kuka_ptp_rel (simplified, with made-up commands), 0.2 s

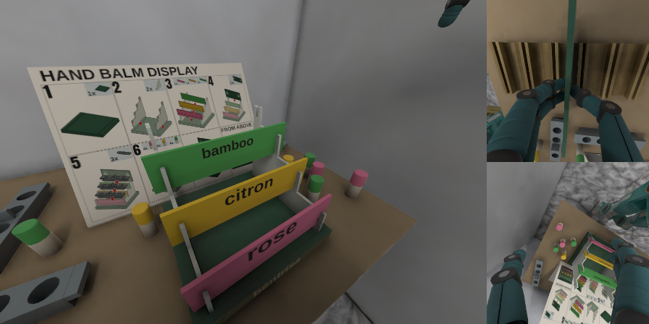R joints 100 120 -72 129 -63 95 91, 268 -400 344, 1 1 -100, -54 84 0, 126, tips 0 -75 146, 12 74 147, -12 74 147. L joints 82 84 -93 82 -76 70 10, 450 485 114, -7 1 -100, 100 -5 -7, 3, tips 0 11 146, 12 -9 147, -12 -9 148. Torso joints 479. Base. Head -30 33. Camera 185 -44 293, 73 -42 -55, -50 -87 0

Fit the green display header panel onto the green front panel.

R: PTP_REL {A1 0.01, A2 0.05, A3 0.00, A4 0.02, A5 0.01, A6 0.00, A7 -0.03}
L: PTP_REL {A1 0.37, A2 0.32, A3 0.16, A4 0.30, A5 0.02, A6 0.49, A7 0.10}
L: GRIP(0.0)
L: SET_thumb({thumb_x 0.0, thumb_y -5.2, thumb_z -4.3})
L: SET_index({index_x 0.0, index_y 2.7, index_z -3.4})
L: SET_middle({middle_x 0.0, middle_y 2.9, middle_z -3.3})
